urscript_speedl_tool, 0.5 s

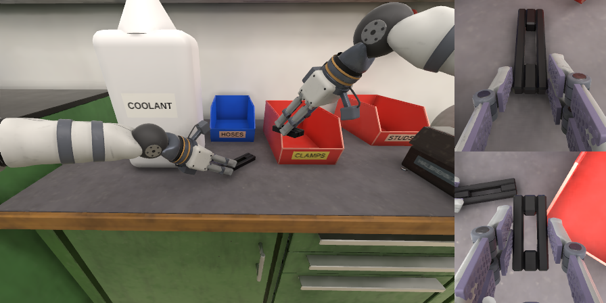R 166 153 434, -30 81 50, 86 0 52, 35. L -10 277 432, 62 57 53, 66 -2 -75, 36. Camera 307, 0 48 88, 100 0 0

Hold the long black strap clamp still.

speedl(in_tool([0.042, -0.103, 0.158, 0.40, 0.07, -0.49]), a=5) # right
rq_move(213) # right
speedl(in_tool([0.000, 0.000, 0.000, 0.00, 0.00, 0.00]), a=5) # left
rq_move(196) # left
